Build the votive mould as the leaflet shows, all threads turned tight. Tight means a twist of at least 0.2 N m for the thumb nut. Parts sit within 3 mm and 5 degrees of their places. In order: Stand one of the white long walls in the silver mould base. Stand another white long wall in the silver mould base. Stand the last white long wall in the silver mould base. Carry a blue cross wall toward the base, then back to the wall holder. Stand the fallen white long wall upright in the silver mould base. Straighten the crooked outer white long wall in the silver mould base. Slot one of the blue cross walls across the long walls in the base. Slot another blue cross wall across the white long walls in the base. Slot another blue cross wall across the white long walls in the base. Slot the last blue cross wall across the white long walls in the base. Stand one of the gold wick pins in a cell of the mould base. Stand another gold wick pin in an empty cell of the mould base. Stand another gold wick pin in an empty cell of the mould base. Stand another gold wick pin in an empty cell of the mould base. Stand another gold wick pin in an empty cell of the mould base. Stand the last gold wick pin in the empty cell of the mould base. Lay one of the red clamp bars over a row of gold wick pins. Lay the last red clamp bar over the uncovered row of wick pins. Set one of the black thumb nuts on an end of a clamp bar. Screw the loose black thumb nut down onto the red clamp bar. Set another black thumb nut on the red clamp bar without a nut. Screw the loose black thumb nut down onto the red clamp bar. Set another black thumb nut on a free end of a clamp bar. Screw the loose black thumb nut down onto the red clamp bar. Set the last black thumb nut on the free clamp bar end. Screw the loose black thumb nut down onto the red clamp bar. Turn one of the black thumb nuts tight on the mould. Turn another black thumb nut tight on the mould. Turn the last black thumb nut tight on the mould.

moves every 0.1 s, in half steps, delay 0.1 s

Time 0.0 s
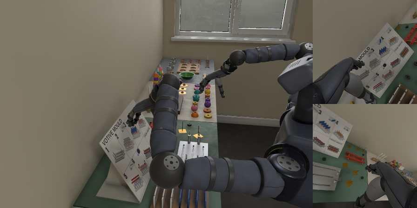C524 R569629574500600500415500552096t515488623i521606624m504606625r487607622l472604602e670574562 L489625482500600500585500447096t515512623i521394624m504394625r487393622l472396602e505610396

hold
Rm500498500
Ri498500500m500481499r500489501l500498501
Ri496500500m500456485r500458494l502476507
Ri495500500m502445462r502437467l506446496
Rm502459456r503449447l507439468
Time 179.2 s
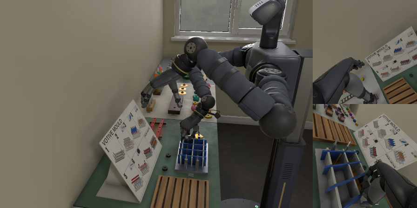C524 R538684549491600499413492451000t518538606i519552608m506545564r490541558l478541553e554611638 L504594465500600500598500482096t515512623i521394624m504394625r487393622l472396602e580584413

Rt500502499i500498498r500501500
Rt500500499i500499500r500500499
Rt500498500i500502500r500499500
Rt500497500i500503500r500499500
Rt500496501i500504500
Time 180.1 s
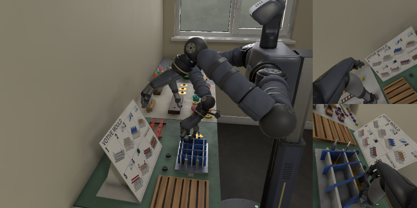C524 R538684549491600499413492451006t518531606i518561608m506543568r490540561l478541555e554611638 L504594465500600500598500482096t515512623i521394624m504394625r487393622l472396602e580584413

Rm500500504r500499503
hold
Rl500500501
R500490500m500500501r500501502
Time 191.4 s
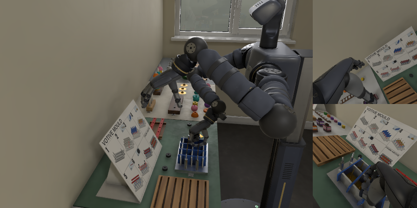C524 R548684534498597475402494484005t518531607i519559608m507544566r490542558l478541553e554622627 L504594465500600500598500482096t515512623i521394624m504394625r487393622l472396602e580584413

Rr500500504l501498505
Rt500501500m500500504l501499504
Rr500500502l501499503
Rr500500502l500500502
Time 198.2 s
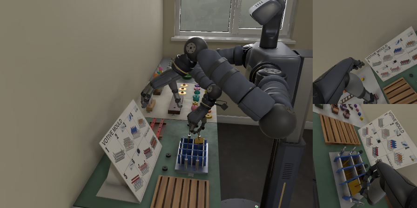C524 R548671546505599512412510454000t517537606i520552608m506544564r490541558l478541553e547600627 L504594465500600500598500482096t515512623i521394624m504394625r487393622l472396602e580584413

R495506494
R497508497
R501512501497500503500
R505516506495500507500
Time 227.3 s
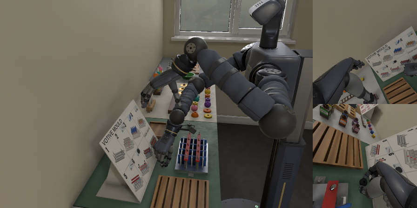C524 R510686511500600500436500423010t515530624i515566625m506544568r490540560l479539555e552627605 L504594465500600500598500482096t515512623i521394624m504394625r487393622l472396602e580584413

R562422498m500500497r500501497l500501498e489476526
R578432497e492482521
R581444498m500500497l500501498e496490514
R570464497m500501498r499501498l500501498e500498506
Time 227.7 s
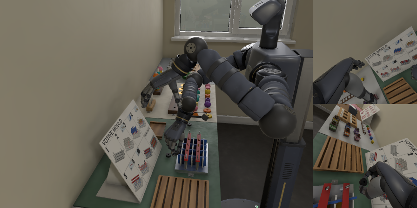C524 R525671510499600500436500423010t515530624i515566625m507544565r491541558l479541553e551624609 L504594465500600500598500482096t515512623i521394624m504394625r487393622l472396602e580584413

R551482497e501502501
R528502499e503506500
R511514501m500500499r500502499
hold
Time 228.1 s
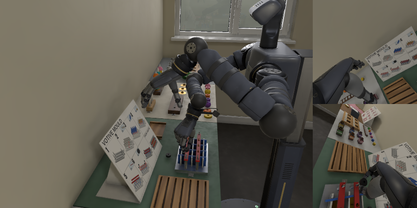C524 R532670510500600500436500424010t515530624i515566625m507545563r490542556l478541551e551625609 L504594465500600500598500482096t515512623i521394624m504394625r487393622l472396602e580584413

hold
R500500500
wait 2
R501504501
R501510501499500499500
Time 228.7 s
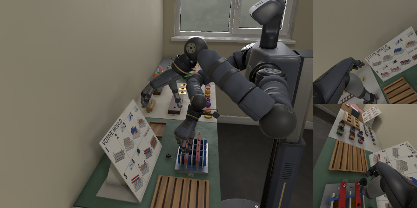C524 R532671510500600500436500423010t515530624i515566625m507545563r490543556l478541551e552625609 L504594465500600500598500482096t515512623i521394624m504394625r487393622l472396602e580584413

R501512501
R501510501
R501510501499500501500
R500510500
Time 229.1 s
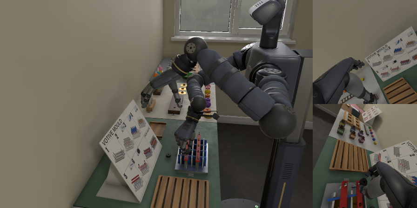C524 R532674510500600500436500424010t515530624i515566625m507545563r490543556l478541551e553627610 L504594465500600500598500482096t515512623i521394624m504394625r487393622l472396602e580584413

R500510500
R500510500
R500512500
R500512500
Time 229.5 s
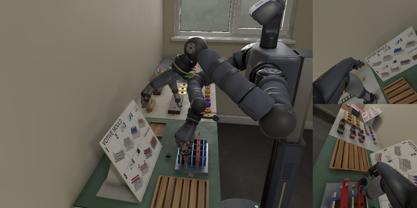C524 R532676510500600499436500424010t515530624i515566625m507545563r490543556l478541551e553628610 L504594465500600500598500482096t515512623i521394624m504394625r487393622l472396602e580584413

R500510500
hold
R500502500
hold
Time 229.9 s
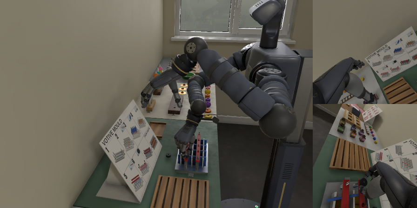C524 R532677510500600499436499424013t515528624i515566625m507545562r490543556l478541551e554629610 L504594465500600500598500482096t515512623i521394624m504394625r487393622l472396602e580584413

hold
Rt501506499i500495499
Rt500501500i500499500
R500500500t500499500i500501500
Rt500498500i500502500
Rt500497500i500504500
Rt500494500i500506500m500500501r500500501l500500501
Rt500492500i500506500m500499506r500498504l500500503
Rt500494500m500499508r500499504l500499503
Rm500499507r500498506l501498505
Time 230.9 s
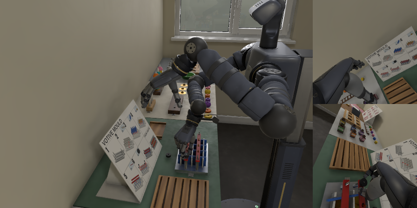C524 R532677510500600499436499424022t515521625i515573625m507544566r490542558l478541553e554629610 L504594465500600500598500482096t515512623i521394624m504394625r487393622l472396602e580584413

Rm500500506r500499505l500499503
Rr500500504l500500503
Rr500500502l500500502
R500498500r500500502
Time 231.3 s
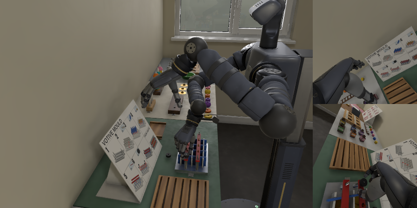C524 R532677510500600499436499424024t515519624i515574625m507543573r490541564l478540557e554629610 L504594465500600500598500482096t515512623i521394624m504394625r487393622l472396602e580584413

R499498499501500499500l501500501
R497498497503500500500l501500501
R494498490r500500501
R492498488m500500501
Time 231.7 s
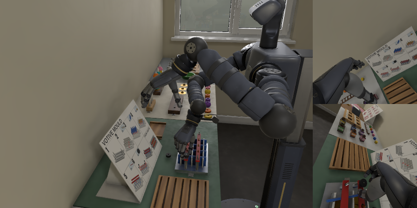C524 R531677509500600501436500423024t515519624i515574625m507543574r490541566l479540559e553628608 L504594465500600500598500482096t515512623i521394624m504394625r487393622l472396602e580584413

R493498493l500499501
hold
hold
R504498483
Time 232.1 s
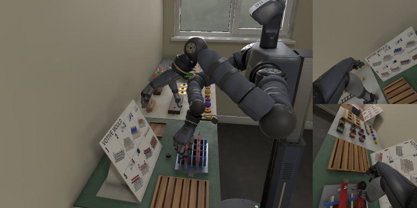C524 R530677508500600501436501424025t515518625i515574625m507543574r490540566l479539560e553628607 L504594465500600500598500482096t515512623i521394624m504394625r487393622l472396602e580584413

R506498465
R497498457t501503499
R481498463t502507499
R467498481t500509499e493486480
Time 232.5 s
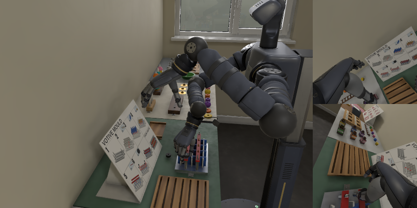C524 R530676501500600501436501424029t517515624i515574625m507543574r490540566l479539560e553628600 L504594465500600500598500482096t515512623i521394624m504394625r487393622l472396602e580584413

R459498502t498508499
R465500523
R481502536t497501500
R502502538t498498501
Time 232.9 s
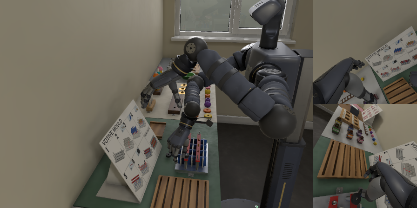C524 R523676504500600500436500424018t516525623i515574625m507543574r490540566l479539560e552626602 L504594465500600500598500482096t515512623i521394624m504394625r487393622l472396602e580584413

R521504532t498495501
R534504518t500493501
R540502499t501492501
R537500478t504493501
